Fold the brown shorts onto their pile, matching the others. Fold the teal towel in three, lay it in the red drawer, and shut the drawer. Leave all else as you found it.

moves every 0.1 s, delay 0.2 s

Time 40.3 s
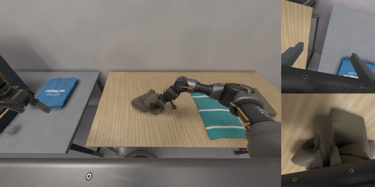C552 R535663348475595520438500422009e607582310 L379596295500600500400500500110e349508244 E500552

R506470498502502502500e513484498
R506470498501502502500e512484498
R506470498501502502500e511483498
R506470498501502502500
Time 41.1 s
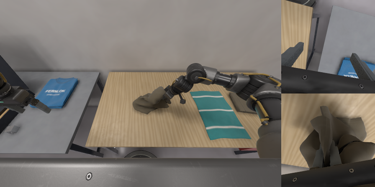C552 R541637347472592527431500427009e618568308 L379596295500600500400500500110e349508244 E500552

R509466499502505502500e512475496
R509467499502505502500e511470496
R509467499502505502500e512473494
R510467499503505502500e512477492
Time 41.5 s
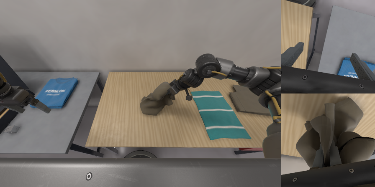C552 R545622347471590532426500432009e623557306 L379596295500600500400500500110e349508244 E500552

R510467499503505502500e511472491 Le500498501
R509466499502505503500e509469491
R509467499502505503500
R509469499502505502500e509479490
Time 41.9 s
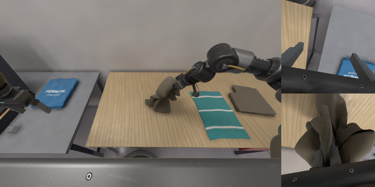C552 R549608346471588537421500438009e627546303 L379596295500600500400500500110e349508244 E500552

R506480499e505485494
Re501493498
hold
hold
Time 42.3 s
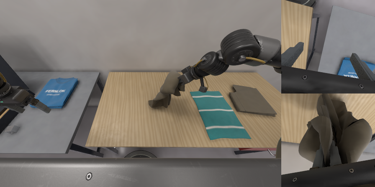C552 R552600346471587540419500442009e629539300 L379596295500600500400500500110e349508245 E500552

hold
R500499500501501501500
hold
hold
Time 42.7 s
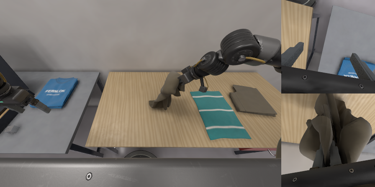C552 R552600346471587540419500442009e629539300 L379596295500600500400500500110e349508244 E500552

hold
hold
hold
hold
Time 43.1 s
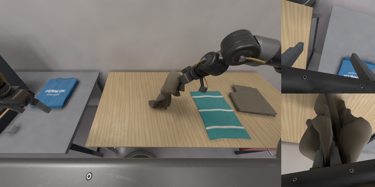C552 R552600346471587540418500442009e629540300 L379596295500600500400500500110e349508244 E500552

hold
hold
hold
hold
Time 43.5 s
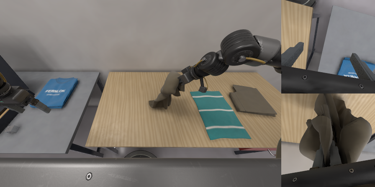C552 R552600346471587540418500442009e629540300 L379596295500600500400500500110e349508244 E500552

hold
L499501500500500499500
L499503501501499498500
L498506503502498497500
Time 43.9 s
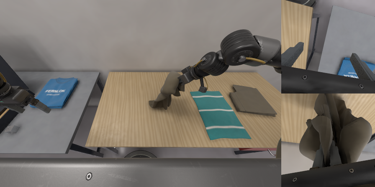C552 R552600346471587540418500442009e629540300 L379596295501600500400501500110e349508244 E500552

L497509504503498496500
L496512505503498494500
L497514506503497493500
L498517508504497492500
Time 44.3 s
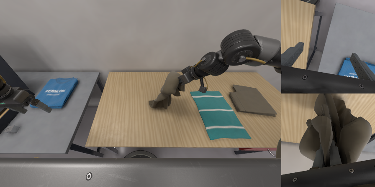C552 R552600346471587540418500442009e629540300 L377600297507600504400507497110e346516241 E500552

L499521510504498491500
L501526511504498490500
L505529513505498489500
L510532517505499488500e493551499
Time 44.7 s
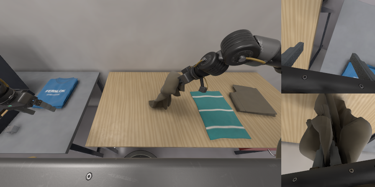C552 R552600346471587540418500442009e629540300 L377609301521597510402521494110e341531238 E500552

L515536519504500488500e497557506
L522539522504501488500e501560511
R500499500 L529540525504503489500e506559519
L538539528504505490500e511556525
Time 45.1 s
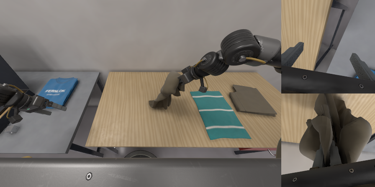C552 R552600346471587540418500442009e630540300 L383625309538591516408539496110e340556240 E500552

L546538530504507490500e516553531
L554536531505510490500e522551536
L562533532505512492500e528547542
L568529532505513494500e533540547
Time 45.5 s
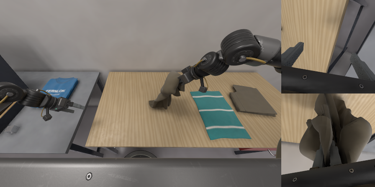C552 R552600346471587540418500442009e630539300 L403641322554583516416553509110e347579254 E500552

L574524531505515495500e539534552
L576518529506516497500e544526553
L579514526507518499500e548519554
L577509522508519501500e550510553
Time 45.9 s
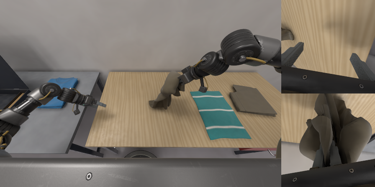C552 R552600346471587540418500442009e630539300 L434652336563577508425558531110e364595276 E500552

L575505519509520503500e552503551
L571501517510520504500e554495548
L567498514510520506500e555490544
L561496512511519507500e554485540
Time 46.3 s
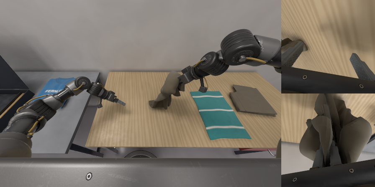C552 R552600346471587540418500442009e629539300 L467655345562579499437550559110e386596299 E500552

L556495510512518508500e552481534
L549493510512517508500e550478529
L542492509512516508500e547478524
L535493508511515509500e544478519
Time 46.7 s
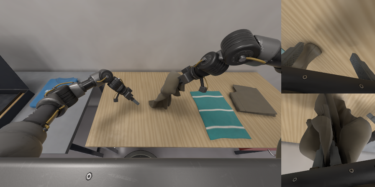C552 R552600346471587540418500442009e629539300 L492654350552586497453532582110e409589314 E500552

L531492508511513508500e540477516
L526492507510511508500
L521492506509510507500
L517493505508508506500
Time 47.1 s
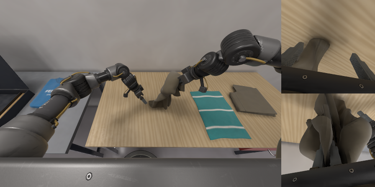C552 R552600346471587540418500442009e629539300 L506650354540591502468512594110e427579321 E500552

L512494505506506505500
L509495504504505503500
L505497502503503502500
L502499500
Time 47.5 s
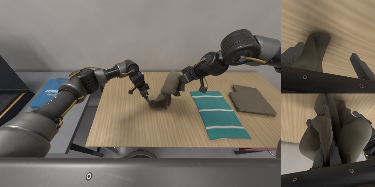C552 R552600346471587540418500442009e629539300 L512648356534594506478502597110e436574323 E500552

Le499496501
hold
hold
hold
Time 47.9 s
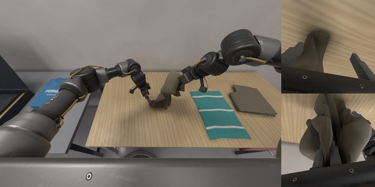C552 R552600346471587540418500442009e629539300 L513647357533594507479500598110e437573324 E500552

hold
L505512499500501500481
L510524499500501500461
L512528499500501500500
L511528499500502500460
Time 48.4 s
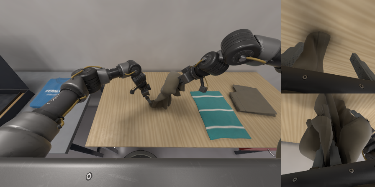C552 R552600346471587540418500442009e630539300 L515652357533594507479500598103e440576323 E500552

L512527498501502499463
L510525498
L506515499
L502505500500500500500
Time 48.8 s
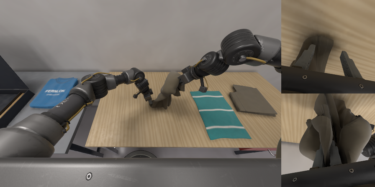C552 R552600346471587540418500442009e629539300 L519664356534594506482500598052e447582320 E500552

hold
hold
hold
L500500500
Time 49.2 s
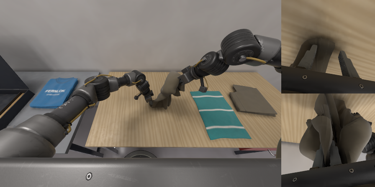C552 R552600346471587540418500442009e629539300 L520666356534594506482500598052e448583319 E500552

L500503500
L500505500
L500506500
L500506499
L500506499
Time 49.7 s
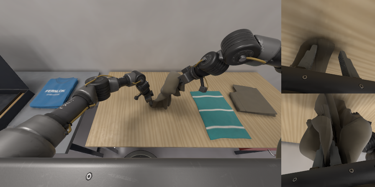C552 R552600346471587540418500442009e629539300 L520667356534594506482500598052e449583319 E500552

L500505500
L500505500
L500505500
L500505500
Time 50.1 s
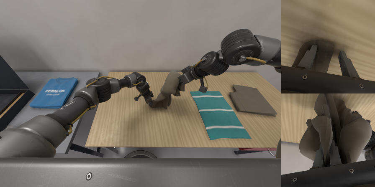C552 R552600346471587540418500442009e629539300 L520670356534594506482500598052e450585318 E500552

L500505500
L500500500
hold
hold
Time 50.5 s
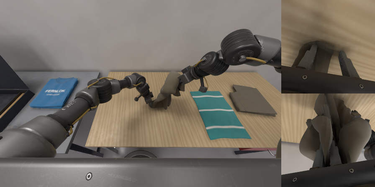C552 R552600346471587540418500442009e629539300 L520671356534594506482500598051e450585318 E500552

hold
hold
hold
hold
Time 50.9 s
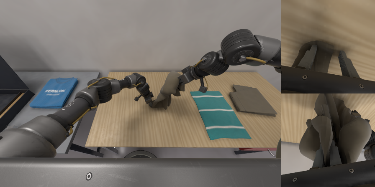C552 R552600346471587540418500442009e629539300 L520671356534594506482500598052e450585318 E500552

hold
hold
hold
hold
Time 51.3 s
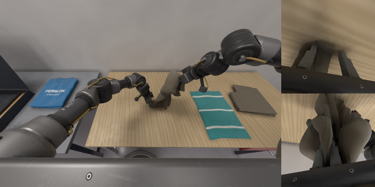C552 R552600346471587540418500442009e629539300 L520671356534594506482500598052e450585318 E500552

hold
hold
hold
hold
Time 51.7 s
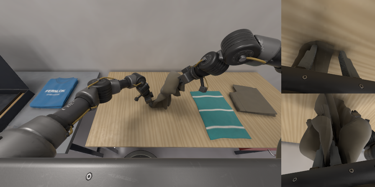C552 R552600346471587540418500442009e629539300 L520671356534594506482500598052e450585318 E500552

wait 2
L500502500
hold
L499501499501500501491
hold
L500502500500500500500
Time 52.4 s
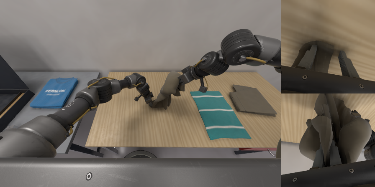C552 R552600346471587540418500442009e629539300 L520671356534594506482500598051e450585318 E500552

hold
L500502500500500500492
hold
L500501501501500500490
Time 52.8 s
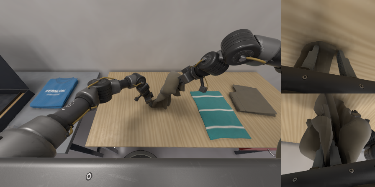C552 R552600346471587540418500442009e629539300 L520671356534594506482500598035e450585318 E500552

L500502501
hold
L499502500
L499502500500500501490
L499502500500500501490
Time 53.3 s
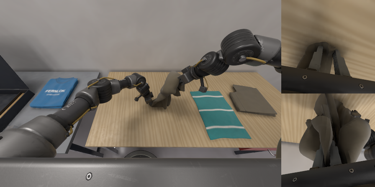C552 R552600346471587540418500442009e629539300 L520671356534594506482500598026e450585318 E500552

hold
hold
L500502500500500500492
hold
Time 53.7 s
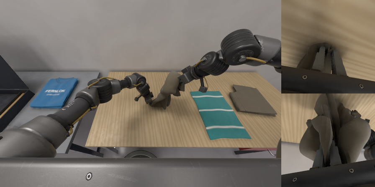C552 R552600346471587540418500442009e629539300 L520671356533594506482500598016e450585318 E500552

hold
hold
hold
hold
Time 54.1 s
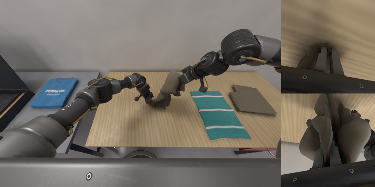C552 R552600346471587540418500442009e629539300 L520671356534594506482500598009e451585318 E500552

hold
hold
hold
hold
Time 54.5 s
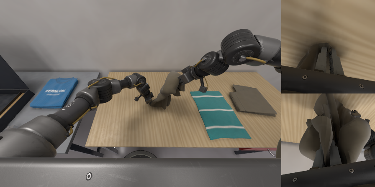C552 R552600346471587540418500442009e629539300 L520671356534594506482500598009e451585318 E500552

hold
hold
hold
hold
hold
